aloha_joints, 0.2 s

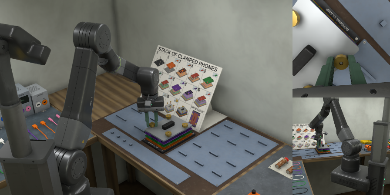R joints 19 42 84 0 53 153, 525 -225 73, 0 0 -100, -14 99 0, 24. Torso joints 472. Camera -1004 -496 1038, 87 16 -47, 15 -99 -7
[0.324, 0.736, 1.473, 0.001, 0.932, 2.678, 0.22, 0.472]

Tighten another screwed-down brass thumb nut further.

[0.324, 0.737, 1.471, 0.001, 0.934, 2.892, 0.36, 0.472]
